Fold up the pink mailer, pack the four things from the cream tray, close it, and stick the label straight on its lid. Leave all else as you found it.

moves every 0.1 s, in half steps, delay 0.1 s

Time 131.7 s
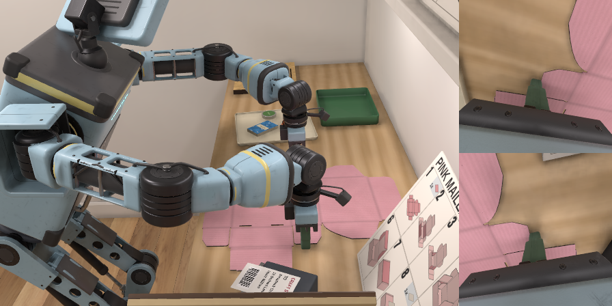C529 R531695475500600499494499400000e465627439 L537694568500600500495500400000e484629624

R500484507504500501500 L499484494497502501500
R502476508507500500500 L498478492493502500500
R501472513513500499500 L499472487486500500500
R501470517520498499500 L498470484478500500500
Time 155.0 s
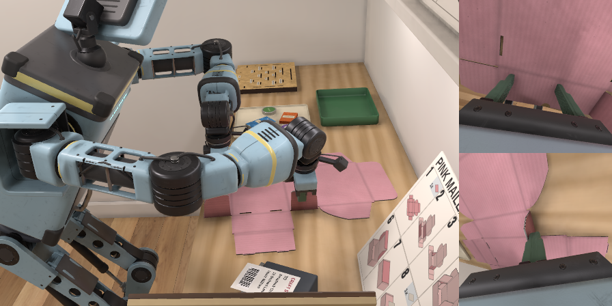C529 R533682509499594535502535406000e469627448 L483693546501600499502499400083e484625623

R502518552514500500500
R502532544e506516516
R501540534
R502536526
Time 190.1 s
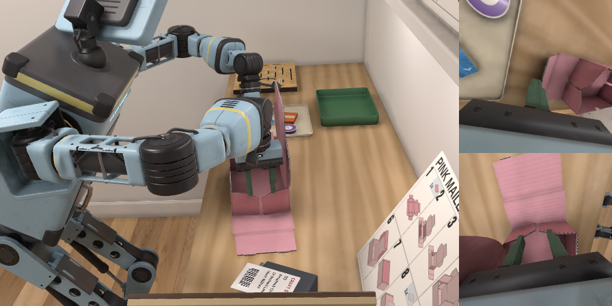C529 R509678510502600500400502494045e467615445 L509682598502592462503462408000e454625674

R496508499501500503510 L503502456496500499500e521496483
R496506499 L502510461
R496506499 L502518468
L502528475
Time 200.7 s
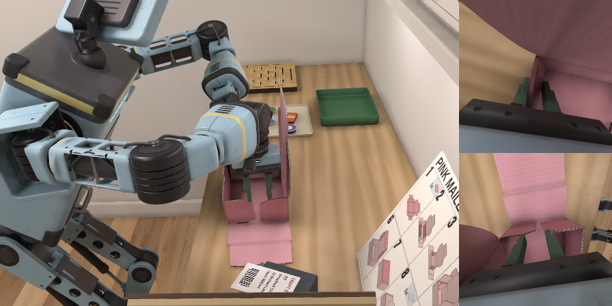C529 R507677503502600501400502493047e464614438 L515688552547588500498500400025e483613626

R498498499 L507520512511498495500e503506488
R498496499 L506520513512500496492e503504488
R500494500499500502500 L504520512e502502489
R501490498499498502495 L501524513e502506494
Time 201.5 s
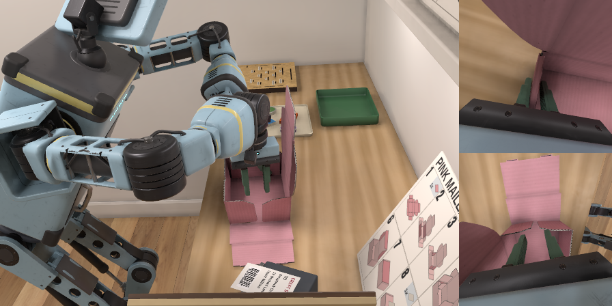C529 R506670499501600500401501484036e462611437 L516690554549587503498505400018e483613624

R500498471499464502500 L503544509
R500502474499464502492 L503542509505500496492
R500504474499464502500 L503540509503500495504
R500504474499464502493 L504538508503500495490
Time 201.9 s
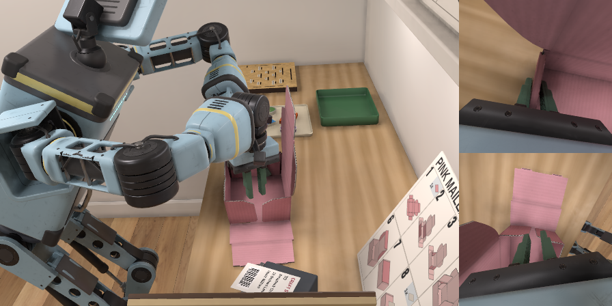C529 R505669493501600500409501459021e459611433 L515691554547588505499506400017e484614624

R499506473500464500500 L504538508504502493500
R499506476500468500500
R501504484499480502500 L506538506
hold
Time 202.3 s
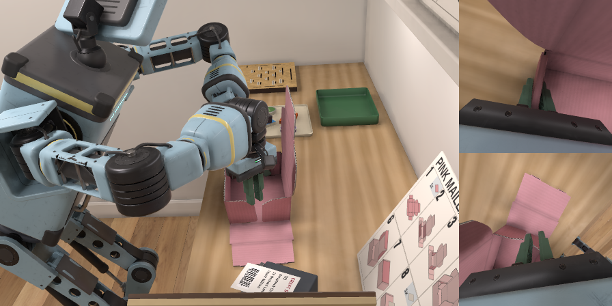C529 R504670488501600500422501438014e456613428 L515691554547588504500505400013e484614625

hold
hold
hold
hold
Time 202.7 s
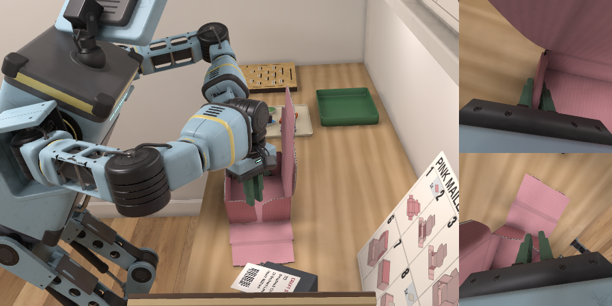C529 R504670488500600500423500437014e456613428 L515691554547588504499505400012e484614625

L504538505504502493500
hold
R504504501
hold
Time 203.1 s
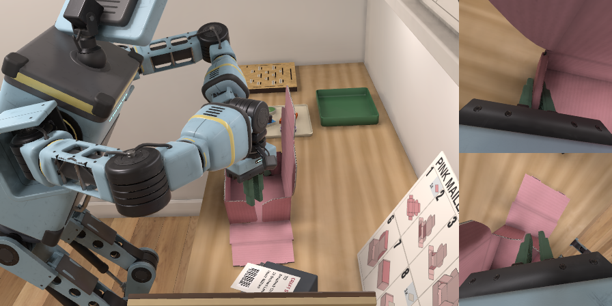C529 R504670488500600500423500437014e456613428 L515691554547588504500505400012e483614625

hold
hold
L503502499500500500500
hold
hold
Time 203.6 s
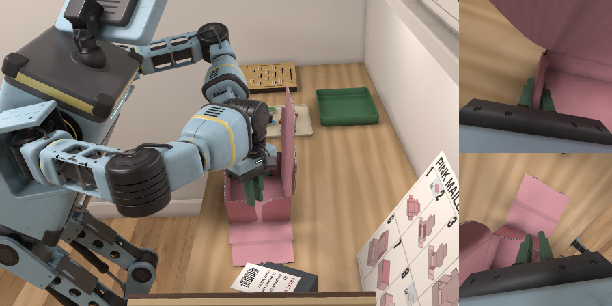C529 R505670488500600500423500437014e456613428 L515691554546589503500503400011e483614626

hold
hold
L502506504507500497497
hold
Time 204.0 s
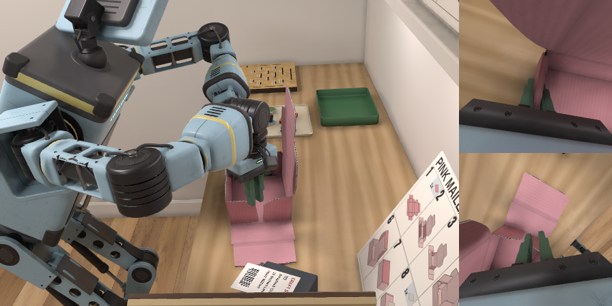C529 R505670488500600500423500437014e456613428 L516691554546589502499502400010e483614626

L500500500500500500500
hold
hold
hold
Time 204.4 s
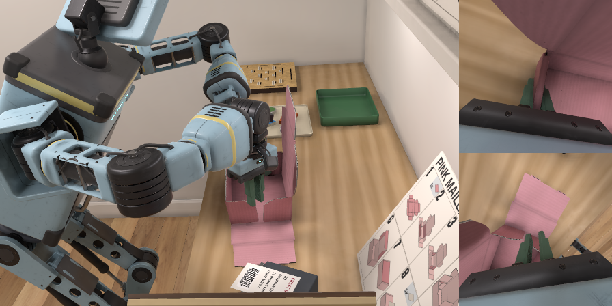C529 R505670488500600500423500437014e456613428 L516690554545589501499501400009e483614627

L500500500503500499503
hold
hold
hold
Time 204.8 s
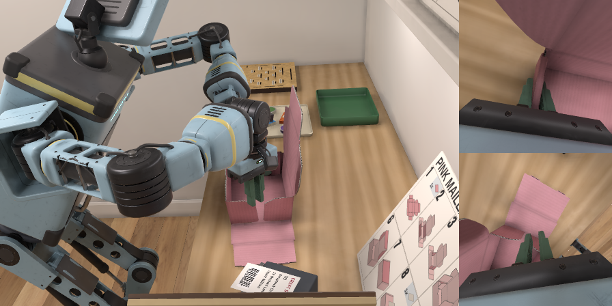C529 R505670488500600500423500437014e456613428 L516690554545589501499502400013e483614627

hold
L500502500501500498500
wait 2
L503524507507502493505
L502540511512502489500
L501544510
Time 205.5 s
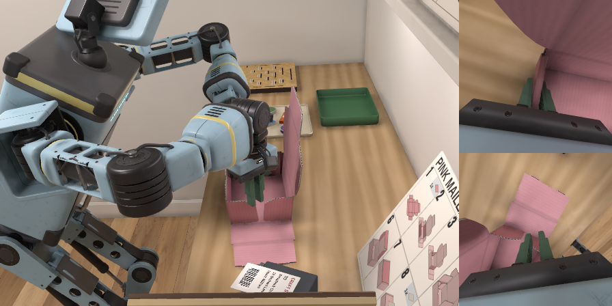C529 R505670488500600500423500437014e456613428 L516691554548587503499504400018e484615625

L499542509505500496500
hold
hold
hold
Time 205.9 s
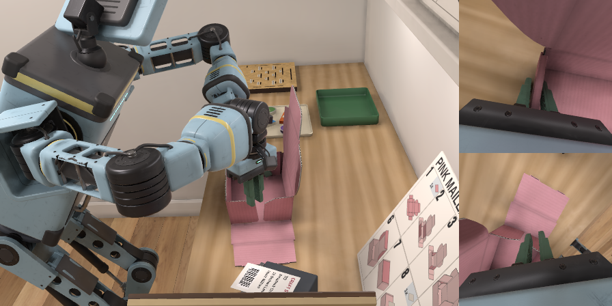C529 R504670488500600500423500437014e456613428 L516691554547588505498506400018e484615625

hold
hold
hold
hold
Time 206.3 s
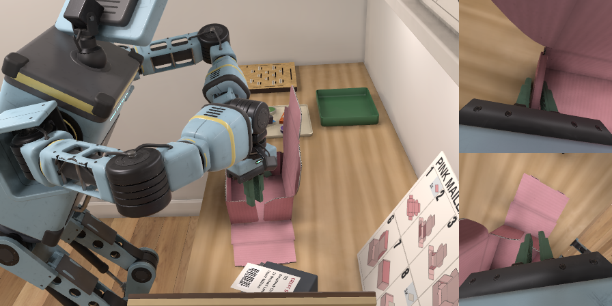C529 R504670488500600500423500437014e456613428 L516691554547588505498506400018e484615625

hold
L501536506504500491496
L501536503504500491492
L501536503
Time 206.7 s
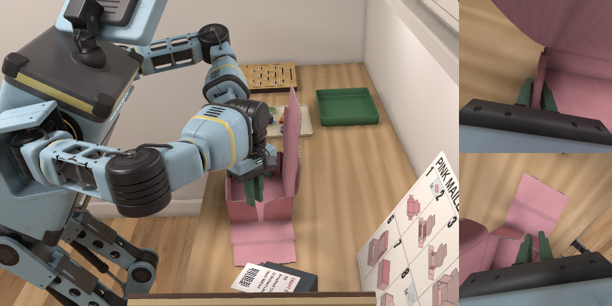C529 R504670488500600500423500437014e456613428 L516691554547588504498506400014e484615625

L501536503
hold
L499536504505500489493
hold
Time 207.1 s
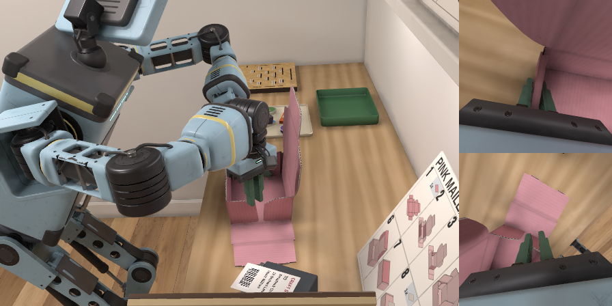C529 R504670488500600500423500437014e456613428 L516691554547588503498505400014e484615625

hold
L499536504507500490500
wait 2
L500532507
L499528509
L499526509
L501522510
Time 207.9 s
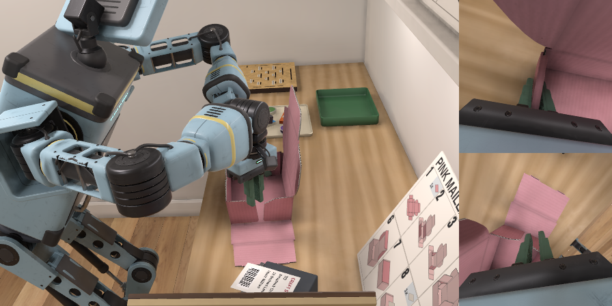C529 R505670488500600500423500437014e456613428 L516691554547588503499504400013e483615626

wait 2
L501526510
L499530509e503508488
L499534509
L500538507
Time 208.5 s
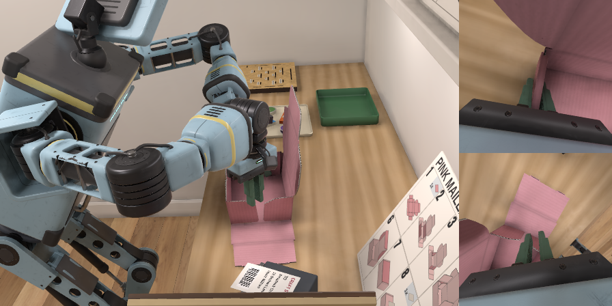C529 R505670488500600500423500437014e456613428 L516691554547588504499504400013e483615625

hold
hold
L500530507
L498522506
L499514504
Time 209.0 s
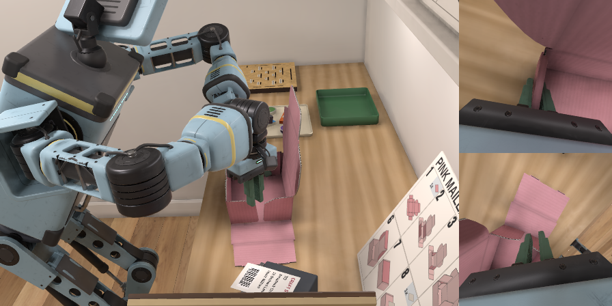C529 R505670488500600500423500437014e456613428 L516691554547588504499504400013e483615625

L499506504
hold
L501508503
hold
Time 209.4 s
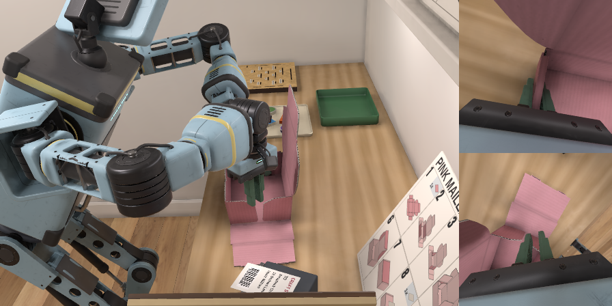C529 R505670488500600500423500437014e456613428 L516691554548588504499505400011e483614625

hold
L501512503506502494506
L501514503
L501520503
L501526503
L501532503
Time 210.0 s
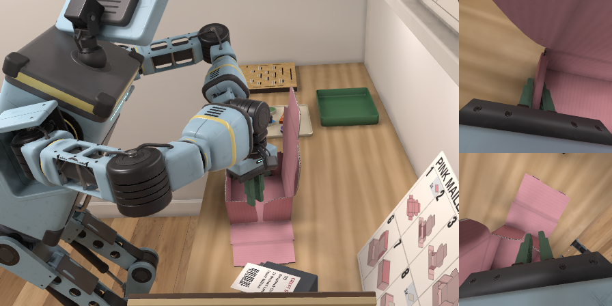C529 R505670488500600500423500437014e456613428 L516691554548588504499505400012e483615625

L501538503
L499544504
L499546504
L499546504
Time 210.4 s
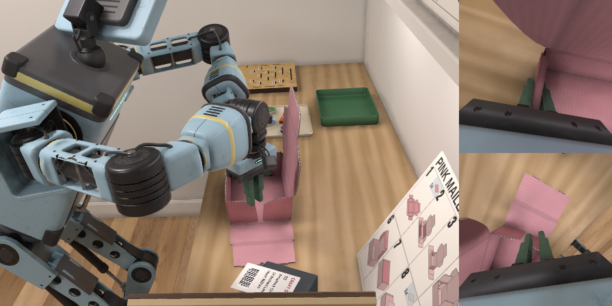C529 R504670488500600500423500437014e456613428 L516691554548588504499505400012e484615625

Le505516482
hold
hold
hold
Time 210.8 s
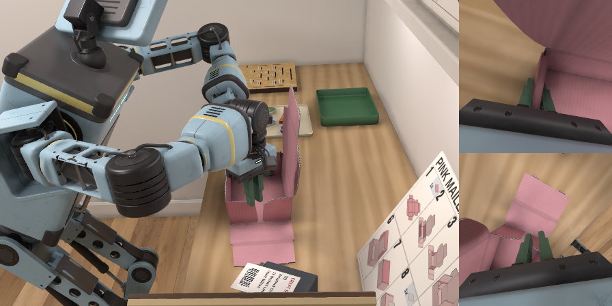C529 R504670488500600500423500437014e456613428 L516691554547588504499505400012e484614625

hold
hold
hold
hold
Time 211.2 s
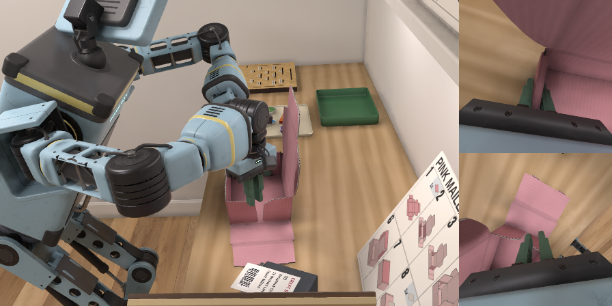C529 R504670488500600500423500437014e456613428 L516691554547588504499505400012e484614625

L501544506506500492490
L502544508
L501546510
hold
L501546513
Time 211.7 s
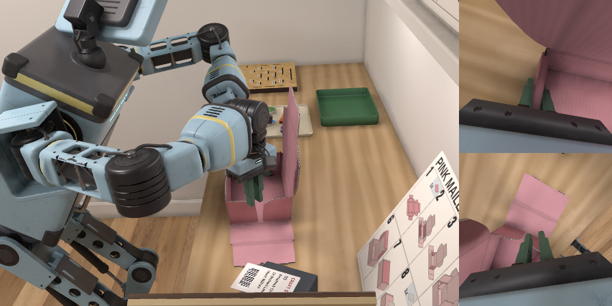C529 R504670488500600500423500437014e456613428 L516691554547588503500504400011e483615625

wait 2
L500534507
L501522503508502491509
L501512503
L500502500506502492514
L500500500503500492503
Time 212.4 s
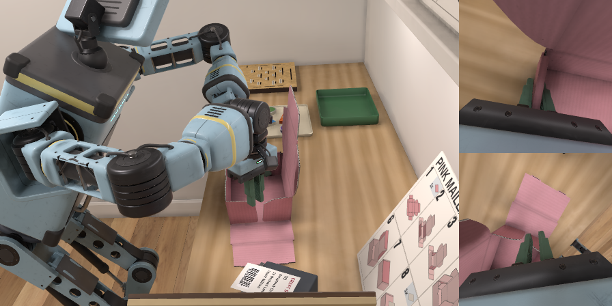C529 R505670488500600500423500437014e456613428 L516691554548588504499505400019e484614625

L500500500502500494496
hold
L500502500
L500502500
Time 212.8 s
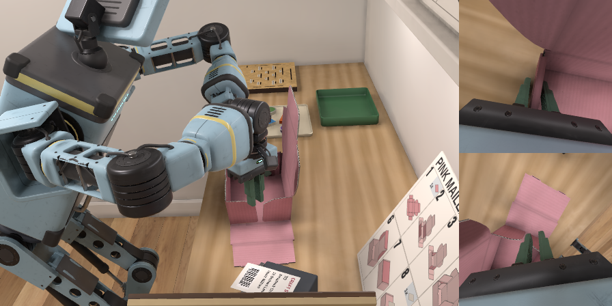C529 R505670488500600500423500437014e456613428 L516690554549587504499506400021e484614625

L500502500499500497500
hold
hold
hold
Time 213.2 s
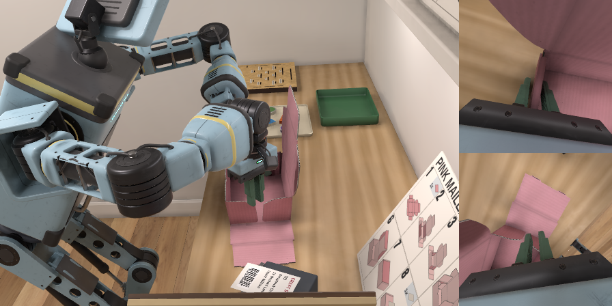C529 R505670488500600500423500437014e456613428 L516690554550586504499506400021e484614625

R507506493500484500503 L500504500500500500489
R513510484500470500497 L500506500500500500486
R517512482500464500500
R517512482500464500496 L501508506
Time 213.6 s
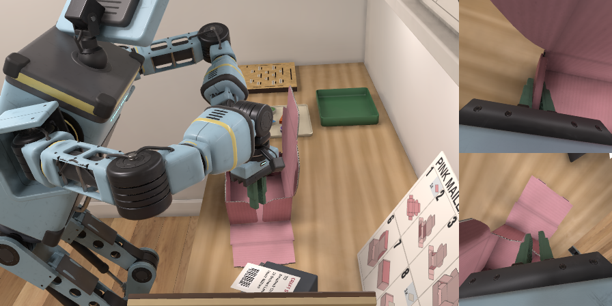C529 R507672485500600500435500424014e456615428 L516690554550587503499504400011e483614625

R517512482500464500505 L507508522
R517512482500464500500 L514508540504500498496e493496524
R517512482500464500500 L521508555506500499504
R517512482500464500500 L525506560
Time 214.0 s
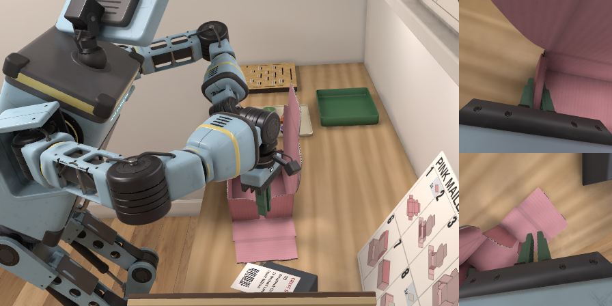C529 R510674482500600500455500411009e456616427 L517690558550586502498503400010e483614629

R517512482500464500500 L521506555
R518514483500464500503 L518508545504498501500
R519518482500464500503 L512512529
R520522480500464500490 L504518515
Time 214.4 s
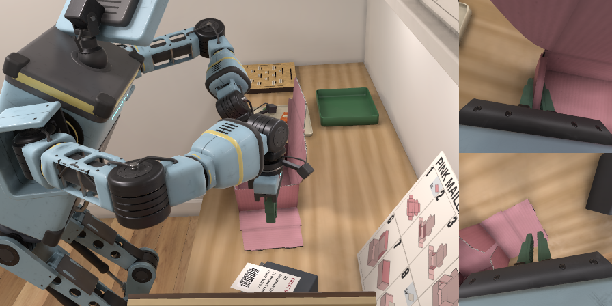C529 R514677477500600501484501401012e456618427 L522690568550586502498503400010e479614639

R523538477500470500500e502512501
R524556475500480500500e503520502
R519562482499490502500e506524506 Le504500491
R514556490
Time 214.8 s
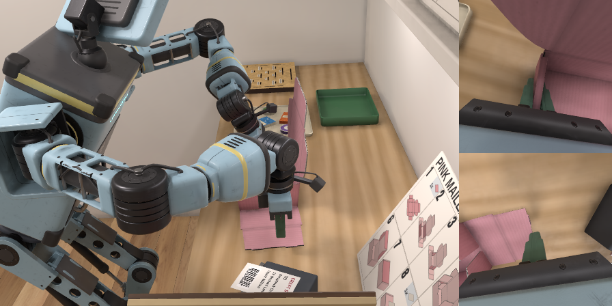C529 R518687473500600501500501400000e457623428 L522690568550586502498503400010e479613639

R507534497
hold
R502500501
hold
hold
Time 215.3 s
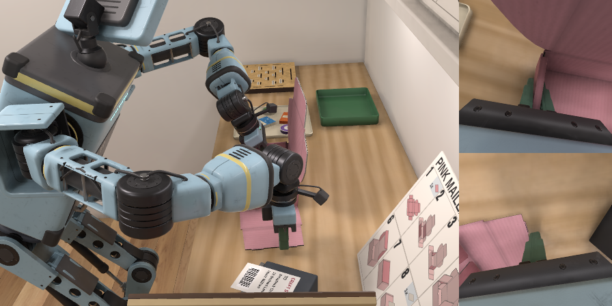C529 R519691472500600500500500400000e457624428 L522690568550586502498503400010e479613638

hold
hold
R501500503
hold
R499500502
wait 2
R493512500500498500500
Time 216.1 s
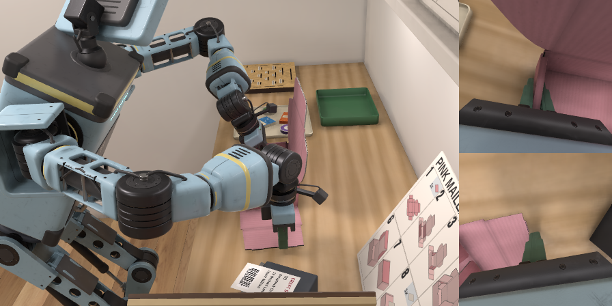C529 R518691472500600500500500400000e457624428 L522690568550586502498503400010e479613638

R484522499
R487522501
R496516502
R501510503
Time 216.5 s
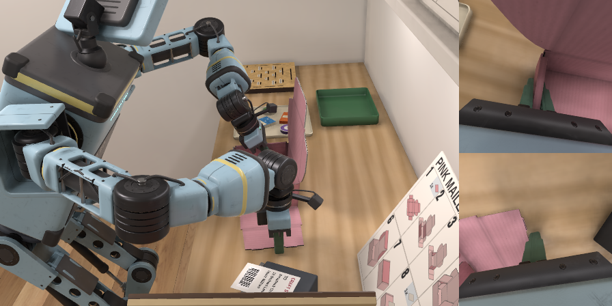C529 R516695472500600500501500400000e456626427 L522690568550586502498503400010e479613638

hold
R502508501
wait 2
R502506508
R501504513
R501504517
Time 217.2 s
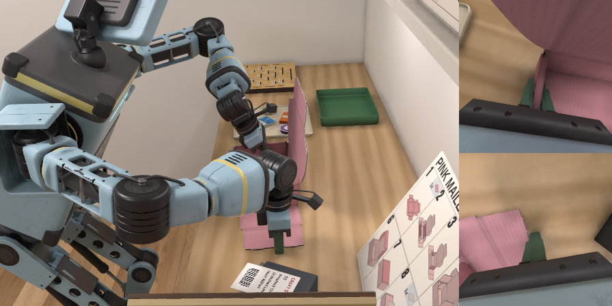C529 R516695473500600500501500400000e456626427 L522690568550586502498503400010e479613638

R501504517
R501502513507500500500
R501502513516498498500
R502500511522498500500 L501518506
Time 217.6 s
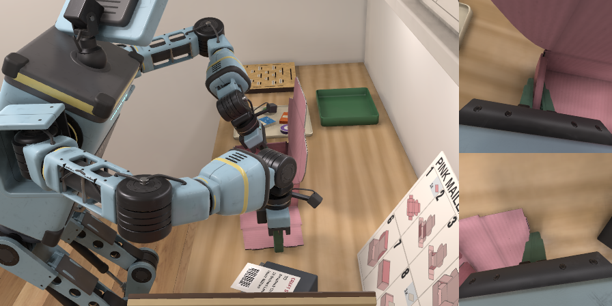C529 R516695474500600502501502400000e455626427 L522690569550587502498503400010e479613639

R502500511523500501500
R501498513523500501500
R501496510522500500500
R501490510517498499500
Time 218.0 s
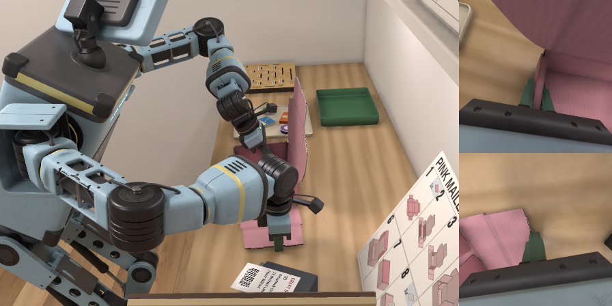C529 R516694475500599517501517401000e452629423 L522690569550586502498503400010e479613639

R501484510514500500500
R501482513512500501500
R502480516512498501500
R501476520513498502500
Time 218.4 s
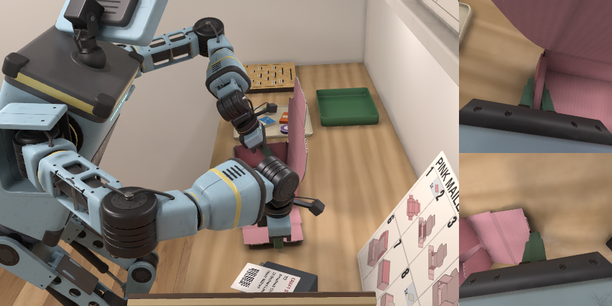C529 R516691475500597525501525403000e450628422 L522690569550586502498503400010e479613639

R500472522516500501500
R500474526516500501500
R500478529516498501500
R500480533513498502500
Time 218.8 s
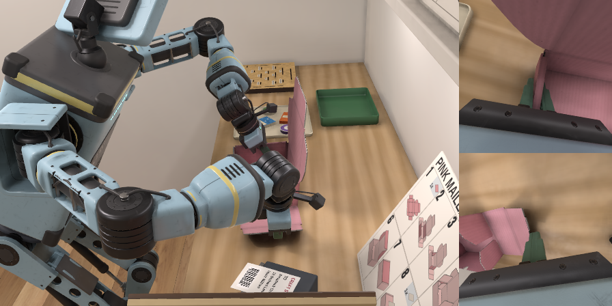C529 R516685478500594534501534406000e449628421 L522690569550586502498503400010e479613639

R500486540509500501500e507496507
R500490548507500500500e512494510
R500496548506498502500e513500513
R501502539e514504514
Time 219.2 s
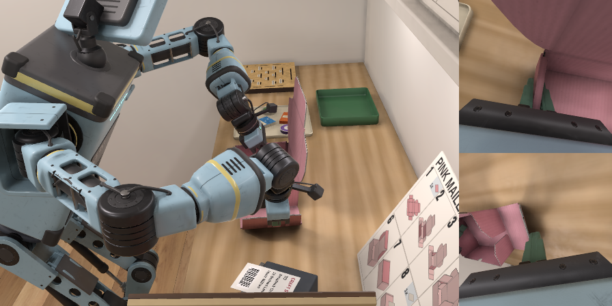C529 R516682485500592540501540408000e452627423 L522690569550586502498503400010e479613639

R501508534e513504513
R501520527e507504507
R501528520e504508505
R503536514
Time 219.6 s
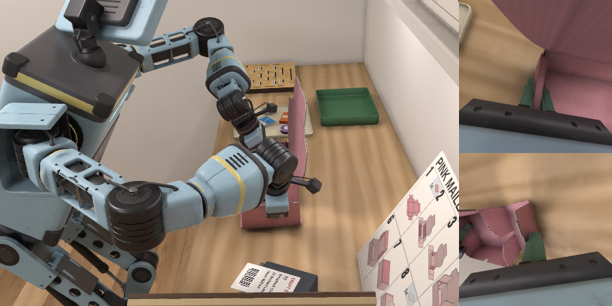C529 R516684491499591541501541409000e454628425 L522690569550586502498503400010e479613639

R502536511500500500500
R501526506
hold
hold
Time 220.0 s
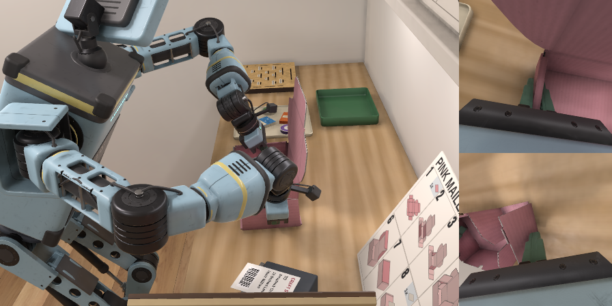C529 R516689493500591541501541409000e454630426 L522690569550586502498503400010e479613639

hold
R499496504509500501514
R500484507516500501522
R501478510523500501500
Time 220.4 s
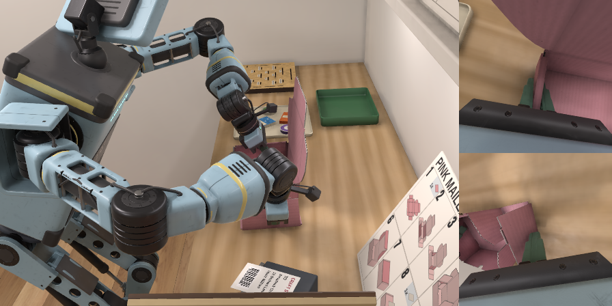C529 R516688493500590544501544410009e453631425 L522690569550586502498503400010e479613639

R499478516531500501517
R501480520532498502500
R501480524528498502500
R501478534517500499500
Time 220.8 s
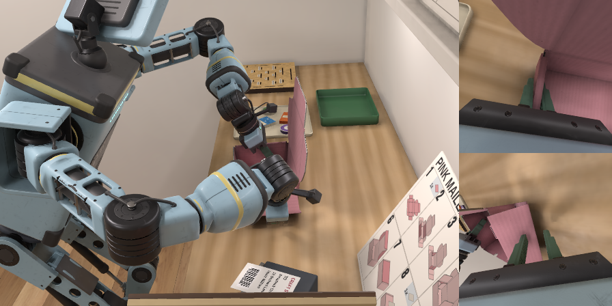C529 R516683496499579562501562421033e451635423 L522690569550586502498503400010e479613639

R500476540504500501500
R501478542486500500500
R501484539469500499500
R501488539458500499500e546448547
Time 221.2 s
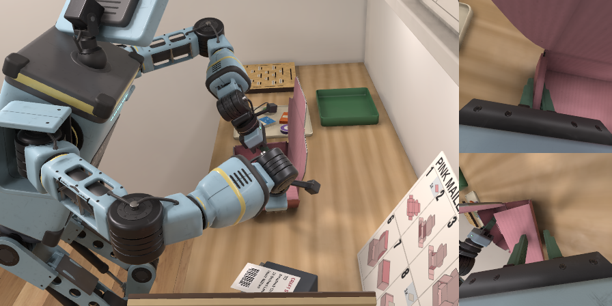C529 R515679503499578562501562422033e453633425 L522690569550586502498503400010e479613639

R501492539450500500500e551438560
R501496539445500500500e554438574
R502502537445502500507
R503508528451502499500
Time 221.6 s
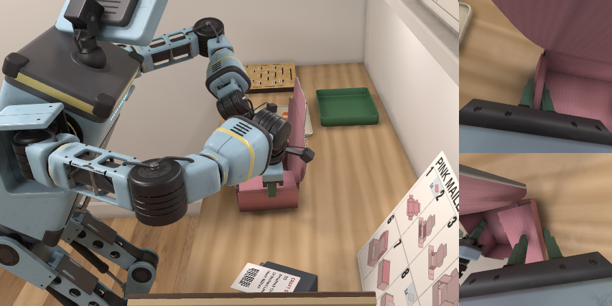C529 R515676513500596528502528404033e466619442 L522690569550586502498503400010e479613639

R503514521461500498511
R502520511472500498500
R503524507481500500500
R503518502
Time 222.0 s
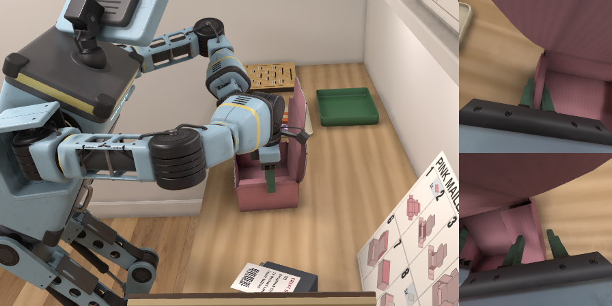C529 R515679517501600503501503400046e471616453 L522690569550586502499503400010e479613639

hold
hold
hold
R509516501498500484505
